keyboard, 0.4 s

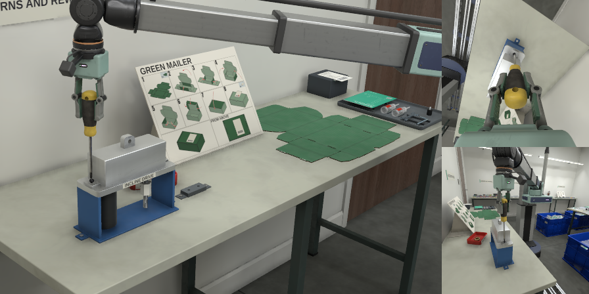R -261 503 1411, 0 100 0, -97 0 25, 31. Camera 1581, 2 38 93, 100 -5 0

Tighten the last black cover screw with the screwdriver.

> a3 s3 q50 x3
